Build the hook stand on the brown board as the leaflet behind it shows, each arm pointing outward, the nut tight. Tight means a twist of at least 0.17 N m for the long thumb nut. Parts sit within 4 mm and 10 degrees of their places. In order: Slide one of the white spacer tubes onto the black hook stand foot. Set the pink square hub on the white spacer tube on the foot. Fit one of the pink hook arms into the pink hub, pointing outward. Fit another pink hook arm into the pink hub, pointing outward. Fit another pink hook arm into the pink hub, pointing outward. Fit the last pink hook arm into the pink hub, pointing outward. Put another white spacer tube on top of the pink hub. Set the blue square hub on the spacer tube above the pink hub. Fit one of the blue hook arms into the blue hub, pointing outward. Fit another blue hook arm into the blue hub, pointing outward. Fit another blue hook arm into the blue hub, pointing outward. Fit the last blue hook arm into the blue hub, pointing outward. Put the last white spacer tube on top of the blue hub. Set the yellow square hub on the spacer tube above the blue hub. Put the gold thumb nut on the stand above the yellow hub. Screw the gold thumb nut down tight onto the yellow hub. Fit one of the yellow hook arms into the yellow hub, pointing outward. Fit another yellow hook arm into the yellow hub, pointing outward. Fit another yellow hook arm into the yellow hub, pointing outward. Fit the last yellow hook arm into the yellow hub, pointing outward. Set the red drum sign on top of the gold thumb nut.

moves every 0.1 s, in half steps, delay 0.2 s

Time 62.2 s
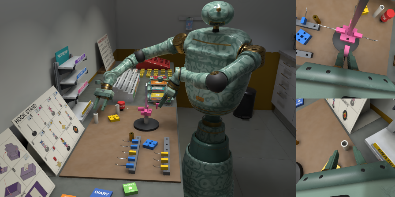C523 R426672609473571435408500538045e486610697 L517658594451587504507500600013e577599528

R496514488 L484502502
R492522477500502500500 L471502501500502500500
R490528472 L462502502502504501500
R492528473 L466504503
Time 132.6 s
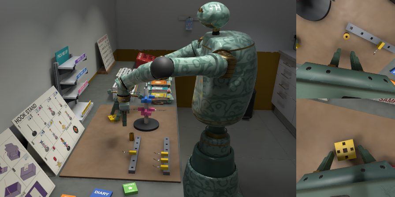C523 R449687613462591482458500591076e522616668 L472665552500600500513500401030e515577504

hold
hold
R502498501500500500460 L502500501500500500512
R502498501500500500460
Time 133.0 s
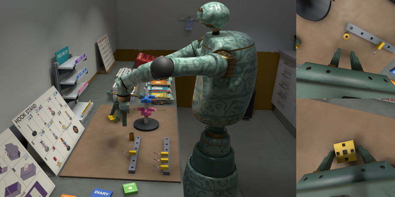C523 R448688613461591483458500591076e522617667 L472665552500600500513500401030e515577504

R501498498500500500460
R501498498500500500490
R500498500500500500490
R502494501500500500490 L502508501
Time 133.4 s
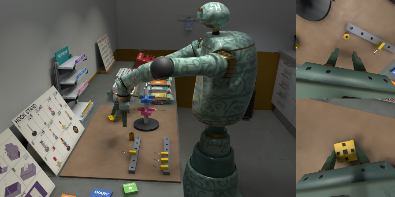C523 R448688613462591483458500591057e522617667 L472665553500600500513500401042e515577504

R502490501 L501520503
R500482500 L501528503
R500474500 L500530504
R503462499503498499500 L500530504
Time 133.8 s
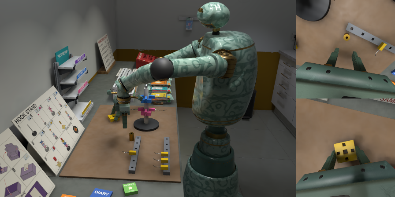C523 R448687613462591483458500591058e522617667 L472668553500600500513500401042e515578504

R506450500503494497500 L501524503
R514438502503480493500 L502512501
R527426503505466489500
R547414506510454487500
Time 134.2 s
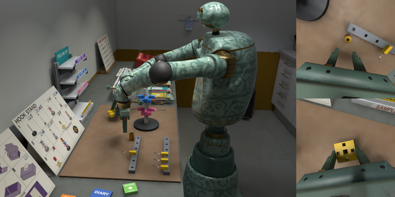C523 R449678613464592483454499589058e520612670 L472674554500600500513500401042e514582506

R565408510510444487500
R579406513509440489500 L502500501
R590404513505442493500
R596402509502446496500
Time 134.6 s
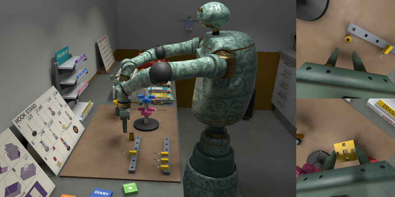C523 R460659615479595478426499567058e519600679 L472674554500600500513500401042e514583506

R597404506496448498500
R595404496491450501500
R594408487488454502500
R584416480487462501500
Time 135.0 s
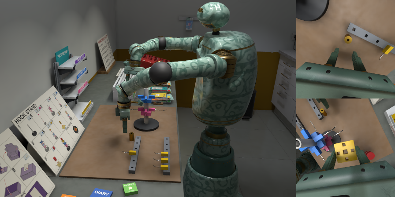C523 R480638616489595471406499533058e522588692 L472674554500600500513500401042e514583506

R570428477485472500500
R550448479487484499500
R530466484492492499500 L500498500
R515484491
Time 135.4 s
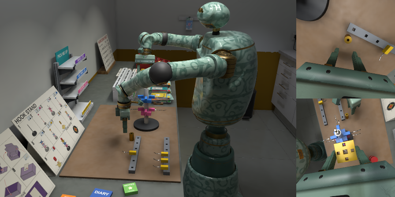C523 R497622612496592461400499509058e526581699 L472674554500600500513500401042e514583506

R506494496
R501498498498500499500
hold
R501500498 L502500501
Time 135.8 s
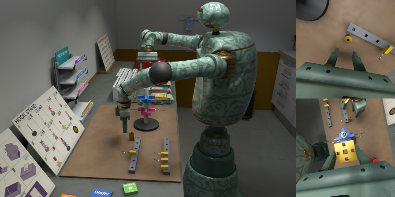C523 R499619610498591458400500506058e526580700 L472674554500600500513500401042e514583506

R501500492 L510506502
R501500483 L521516502501502498500
R500500470499500502500 L529528503
R498500458 L534538506503500499500
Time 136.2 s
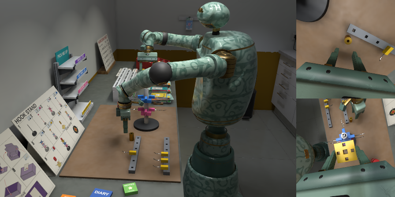C523 R499619609498591458400501506058e526581699 L473675554500600500513500401042e514583506

R496500451 L529538503
R498500452500498500500 L521536502
R499504461 L512526503e503522499
R500508470 L506514502e503520497
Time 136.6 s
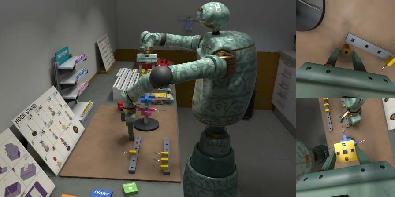C523 R498619600497591458400500506058e522581692 L479683555501600501513501401042e514586505

R501512483499500502500 L502506501e503510497
R500516494 Le501504498
R500518500 L500498500
R502520501
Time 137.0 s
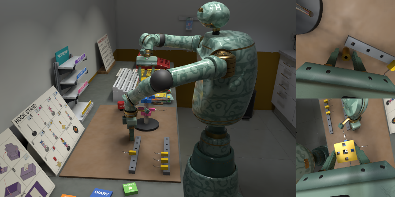C523 R498621594497591458400500505058e519581686 L480687555501600502513501401042e515590505

R502518501
R502516501
R500512500
R500508500
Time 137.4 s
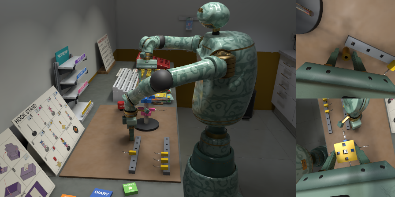C523 R498626594497590457400500505058e519584686 L480686555501600502513501401042e515590504

R500504500
hold
hold
hold
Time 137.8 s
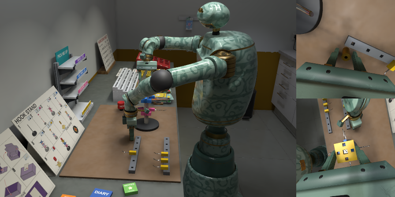C523 R498627594497590457400500505058e519585686 L480686555501600502513501401042e515590504

R500504500
R500508500
R500510500
R500510500
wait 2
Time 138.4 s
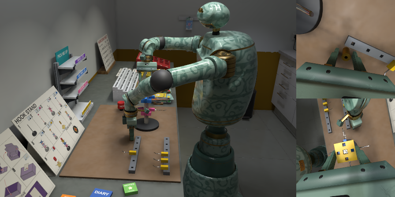C523 R498629594497590458400500505058e519586687 L480686555501600502513501401042e515590504

R500500500500500500519 L500500500500500500460
L501500498500500500460
L503498499500500500463
hold
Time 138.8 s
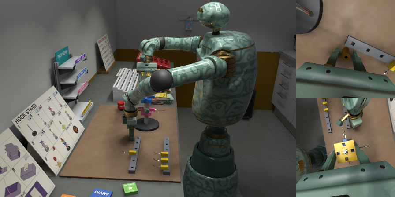C523 R498630594498590457400500505058e519586687 L480686555501600501513501401037e515590505

R502498501 L500498500
R501492503
R501486507
R502476512 L502496501
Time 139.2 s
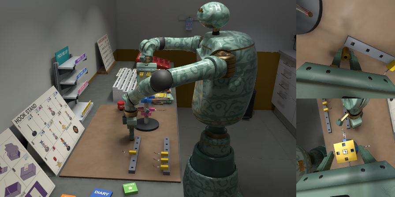C523 R498630594498590457400500505077e519587687 L480686555501600501513501401024e515590504

R502468516 L502490501
R498464525 L500480500
R490466535 L500472500
R478484549 L502460501
